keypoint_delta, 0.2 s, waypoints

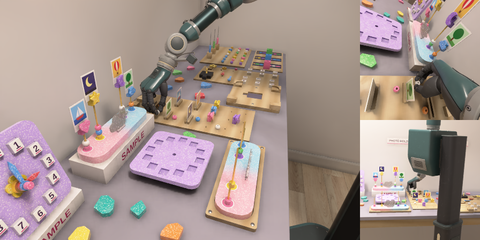R -74 398 722, 5 100 -6, -77 0 -64, 7, tips 15 35 124, 24 56 125, 6 58 125, -10 41 58, -21 41 53. Base. Camera 1255, 0 52 86, 100 -1 0

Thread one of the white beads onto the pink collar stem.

R504467497494500496505501505t501507498i499496499m500497499r499501499l500501499
